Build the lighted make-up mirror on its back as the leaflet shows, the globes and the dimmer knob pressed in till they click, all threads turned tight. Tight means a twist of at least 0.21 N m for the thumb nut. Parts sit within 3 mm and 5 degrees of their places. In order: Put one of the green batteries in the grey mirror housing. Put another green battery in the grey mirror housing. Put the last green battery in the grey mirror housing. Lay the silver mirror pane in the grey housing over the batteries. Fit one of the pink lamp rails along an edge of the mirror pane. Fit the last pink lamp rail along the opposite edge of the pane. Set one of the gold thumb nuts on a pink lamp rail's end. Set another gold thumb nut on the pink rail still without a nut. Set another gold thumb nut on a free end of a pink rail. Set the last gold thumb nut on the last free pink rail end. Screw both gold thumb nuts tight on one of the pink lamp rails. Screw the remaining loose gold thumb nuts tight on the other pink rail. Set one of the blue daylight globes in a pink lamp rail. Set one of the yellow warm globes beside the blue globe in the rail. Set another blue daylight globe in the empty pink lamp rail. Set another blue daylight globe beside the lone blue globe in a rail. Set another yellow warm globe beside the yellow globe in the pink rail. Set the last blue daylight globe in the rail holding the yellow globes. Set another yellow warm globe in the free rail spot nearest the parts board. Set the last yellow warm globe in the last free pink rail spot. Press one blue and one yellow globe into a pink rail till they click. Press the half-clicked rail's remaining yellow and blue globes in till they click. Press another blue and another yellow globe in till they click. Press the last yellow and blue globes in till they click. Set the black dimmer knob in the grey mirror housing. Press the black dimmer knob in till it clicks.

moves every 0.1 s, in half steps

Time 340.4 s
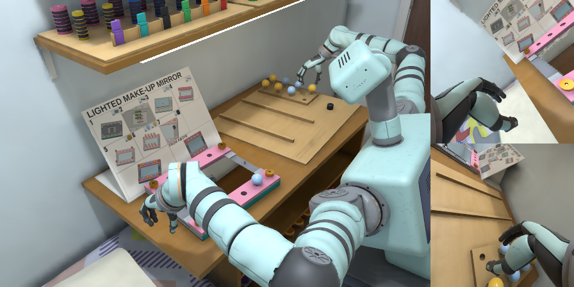C534 R590662600499600498400499503044t513511605i517567605m503568605e658620544 L460654399501600500583500445042t512488604i518434605m503433605e522607325

R544504584502506500500e451520528
R527508553e461522519
R513510528503502497500
R504504509
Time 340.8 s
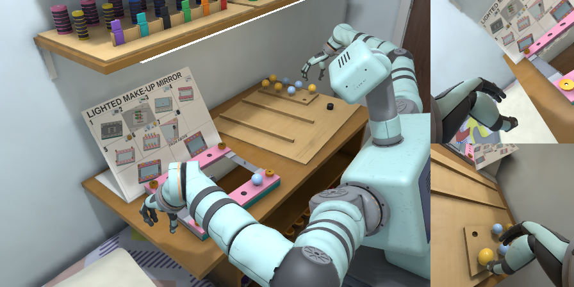C534 R596664612499600499400499506044t513511605i517567605m503568605e651624548 L460654399501600500583500445042t512488604i518434605m503433605e522607325

hold
hold
hold
hold
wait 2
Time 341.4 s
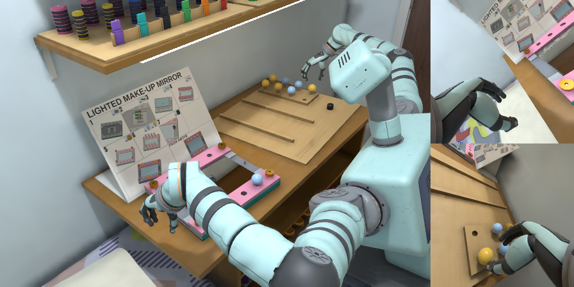C534 R596664612500600500400500506044t513511605i517567605m503568605e651624548 L460654399501600500583500445042t512488604i518434605m503433605e522607325

R499496496
hold
R499498496
hold
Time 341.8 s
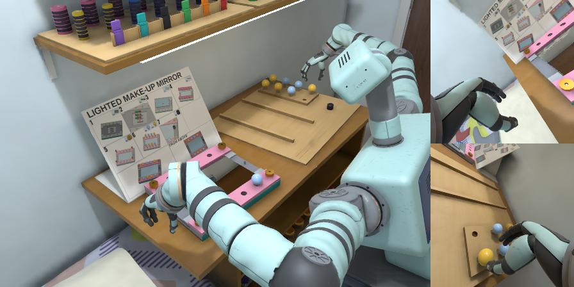C534 R595664611500600500400500506044t513511605i517567605m503568605e651624548 L460654399501600500583500445042t512488604i518434605m503433605e522607325

R502496498
R502498498
R503514495
R503532495
R503536497500500498500
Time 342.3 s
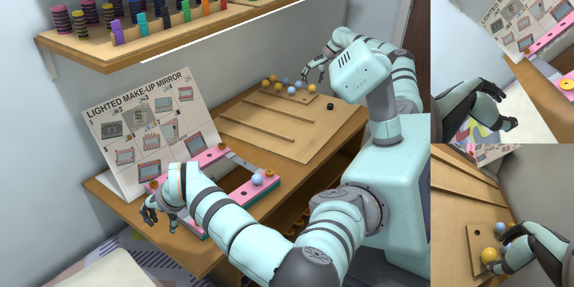C534 R596668611500600500400500506044t513511605i517567605m503568605e652625547 L460654399501600500583500445042t512488604i518434605m503433605e522607325

R502532498
R502518498500500500500
R502504498
hold
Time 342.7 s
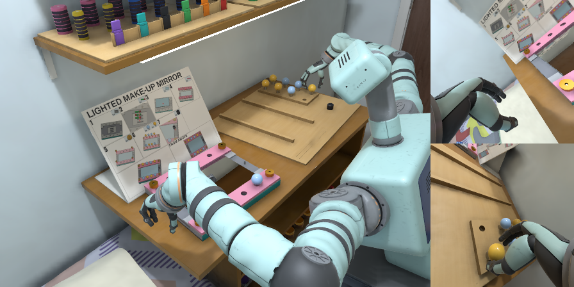C534 R596673611500600500400500506044t513511605i517567605m503568605e652626548 L460653399501600500583500445042t512488604i518434605m503433605e522607325

hold
Rt500506500i500495500m500495500
Rt500512500i500489500m500489500
Rt500512500i500488500m500489500
Rt500502499i500499500m500500501
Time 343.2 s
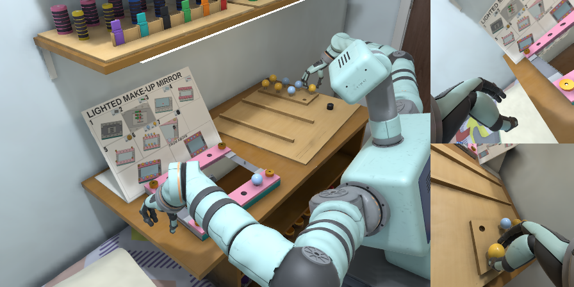C534 R596673611500600500400500506027t513520605i517559605m503559605e652626548 L460654399501600500583500445042t512488604i518434605m503433605e522607325

Rt500506499i500497500m500499500
Rt501511497i500495498m500498499
Rt501514497i500491498m500495498
Ri500491498m500495499
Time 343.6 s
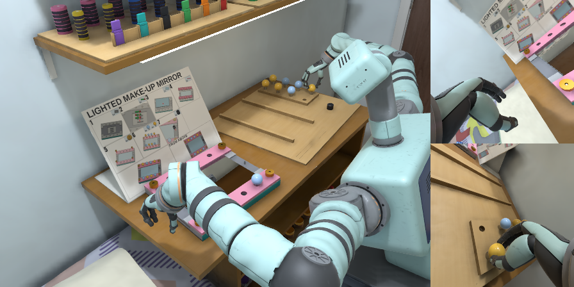C534 R596673611500600500400500506024t513522604i518558605m503559605e652626548 L460654399501600500583500445042t512488604i518434605m503433605e522607325

R502494498
R502490498t501512497
R502480498i500491498m500495499
R502464498t501513497
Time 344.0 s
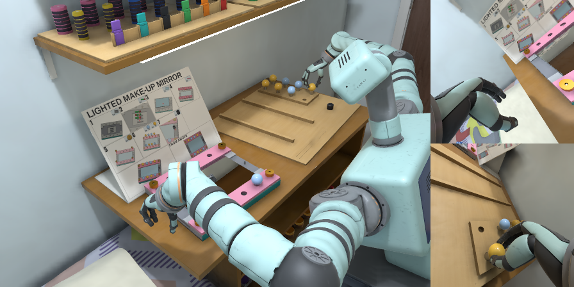C534 R596671611500600500400500506023t513522604i518557605m503559605e652625548 L460654399501600500583499445042t512488604i518434605m503433605e522607325

R494448483
R480440457
R468448429
R454470404
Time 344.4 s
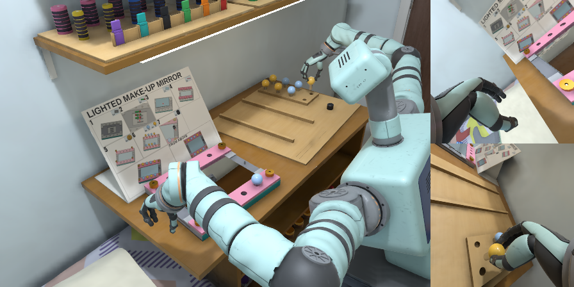C534 R591660603500600500400500506023t513522604i518557605m503558605e657620544 L460653399501600500584500445042t512488604i518434605m503433605e522607325

R446486389
R445492385
R445492385
R443492384
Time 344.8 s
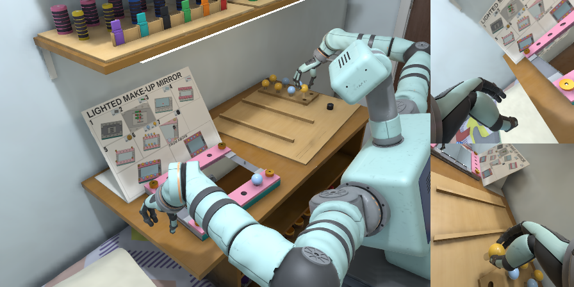C534 R578658578501600501400501506023t513522604i518557605m503558605e663616540 L460654399501600500584499445042t512488604i518434605m503433605e522607325

R443492384
R443492384
R443490384
R445490385
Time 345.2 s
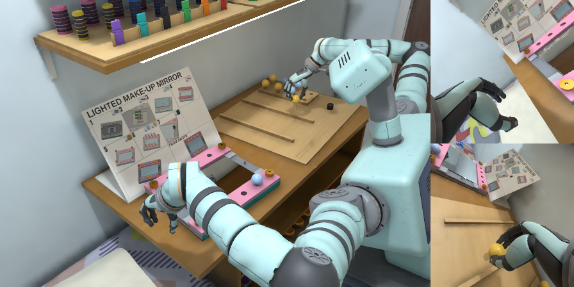C534 R565657553501600501400501506023t513522604i518557605m503558605e660616541 L460654399501600500584499445042t512488604i518434605m503433605e522607325

R445492385e445514529
R443492386e429510531
R445490385
R445490385
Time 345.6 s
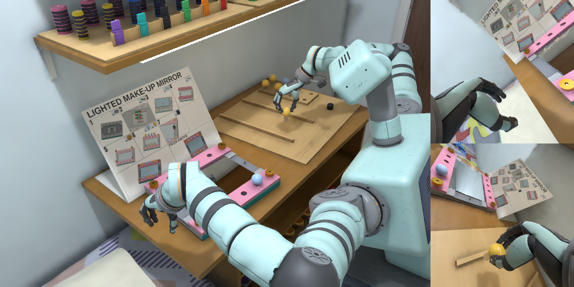C534 R552655528501600500400500506023t513522604i518557605m503558605e645619548 L460654399501600500584499445042t512488604i518434605m503433605e522607325

R446492387
R446492387
R446490387
R446490387
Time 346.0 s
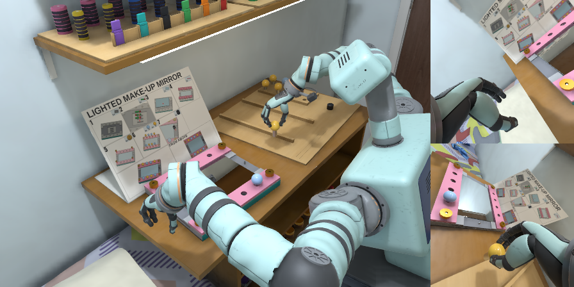C534 R538654503501600500400501506023t513522604i518557605m503558605e618618550 L459654399501600500584499445042t512488604i518434605m503433605e522607325

R446490387
R446490387
R448490387
R446490387
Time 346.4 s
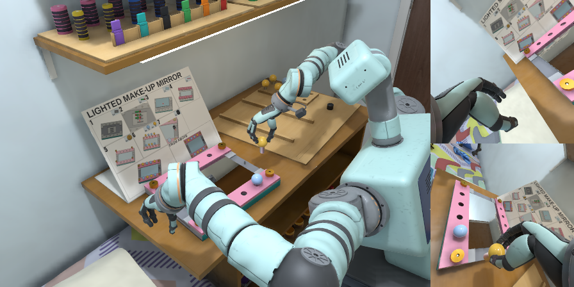C534 R525653478501600500400501506023t513522604i518557605m503558605e590612539 L459654399501600500584499445042t512488604i518434605m503433605e522607325

R446492389
R447494391
R456506407
R471528437
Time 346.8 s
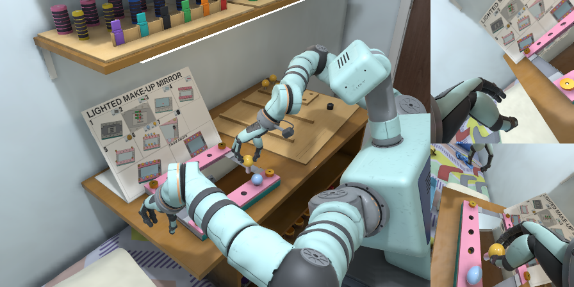C534 R514652457501600501400501506023t513522604i518557605m503558605e571608520 L459654398501600500584499445042t512488604i518434605m503433605e522607325

R484538467
R496536491
R500532502
R502528502
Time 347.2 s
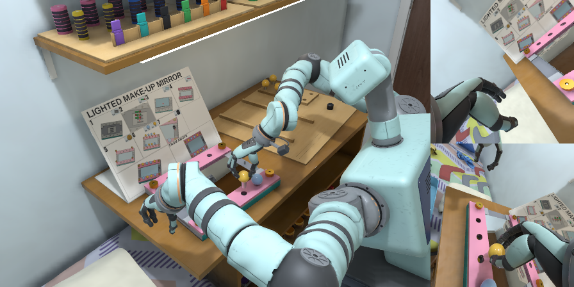C534 R510661451500600500400500506023t513522604i518557605m503558605e566613517 L459654399501600500583499445042t512488604i518434605m503433605e522607325

R504522499
hold
R502500502
hold
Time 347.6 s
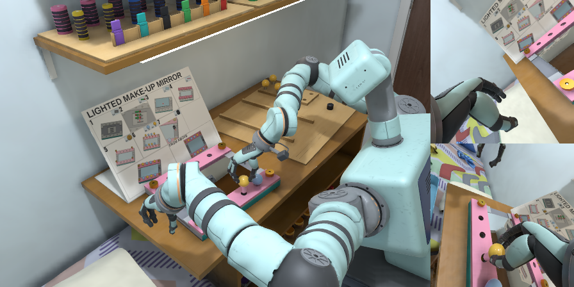C534 R510665451500600500400500506023t513522604i518557605m503558605e566615517 L459654399501600500584500445042t512488604i518434605m503433605e522607325

hold
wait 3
R505496503
hold
hold
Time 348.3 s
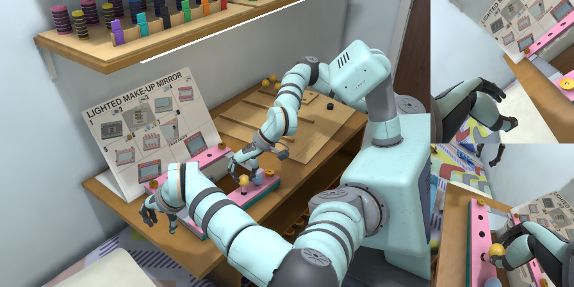C534 R510665451500600500400500506023t513522604i518557605m503558605e566615518 L459654399501600500583500445042t512488604i518434605m503433605e522607325

hold
R504510499
R504524499
R502528500
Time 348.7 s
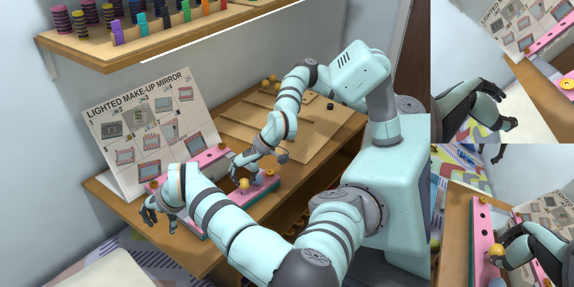C534 R510669451500600500400500506023t513522604i518557605m503558605e565616518 L459654399501600500583500445042t512488604i518434605m503433605e522607325

R502524502
R504514501
hold
hold
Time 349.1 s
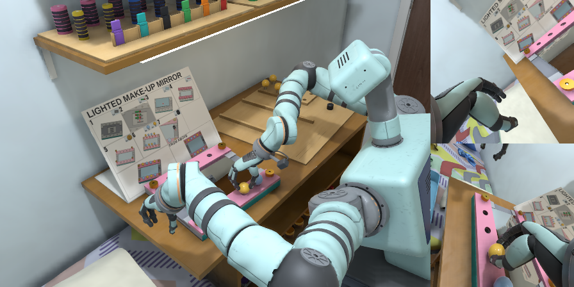C534 R510672451500600500400500506023t513523604i518557605m503558605e565619518 L459654399501600500583500445042t512488604i518434605m503433605e522607325

hold
Rt502513496i498492498m501495498
hold
hold
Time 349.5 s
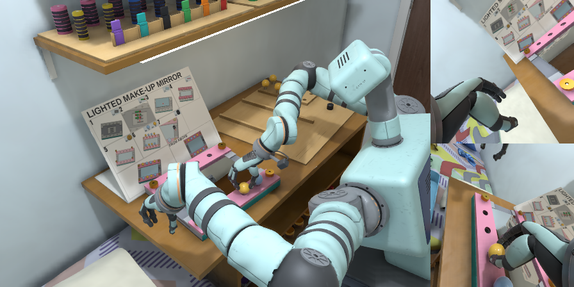C534 R510672451500600500400500506023t514523604i517557605m504558605e565619518 L459654399501600500583499445042t512488604i518434605m503433605e522607325

Rt500506498i500495499m500497499
Rt499500500i501500500m499500500
Rt499499500i501501500m500501500
Rt499499500i501502500m500502500
